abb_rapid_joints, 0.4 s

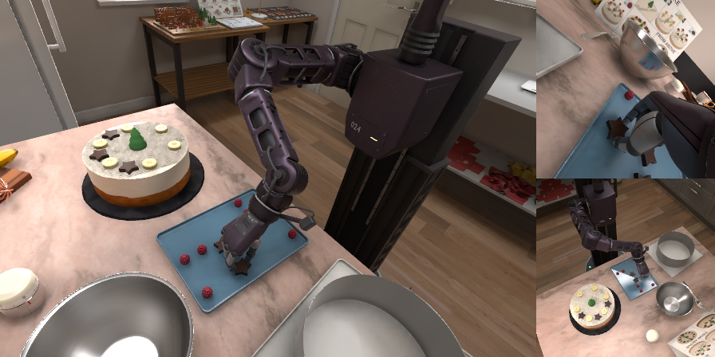R joints 100 3 -117 92 57 -63 99, 533 100 18, 3 0 -100, 100 9 3, 10, tips 13 24 105, 12 56 105, 5 37 58, -8 33 52, -17 33 47. Torso joints 613. Base. Camera 705 366 527, -47 -59 -66, -83 54 11
MoveAbsJ [100.0,3.0,-117.2,91.5,56.7,-62.6,99.3], vmax, fine, tool0;
g_MoveTo 9.9;
Set_thumb [12.6,23.7,104.6];
Set_index [12.4,55.9,105.1];
Set_middle [5.5,36.6,58.0];
Set_ring [-8.2,33.5,52.0];
Set_little [-17.5,32.9,46.7];
Set_torso [613.2];
Set_base [0.0,0.0,0.0];

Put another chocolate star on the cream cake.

MoveAbsJ [103.1,4.7,-115.2,93.7,59.2,-64.6,98.4], vmax, fine, tool0;
g_MoveTo 0.0;
Set_thumb [12.8,29.9,103.3];
Set_index [12.9,49.9,103.9];
Set_middle [5.4,36.6,57.0];
Set_ring [-8.2,34.5,50.3];
Set_little [-17.4,33.3,46.0];
Set_base [-0.1,0.0,0.0];
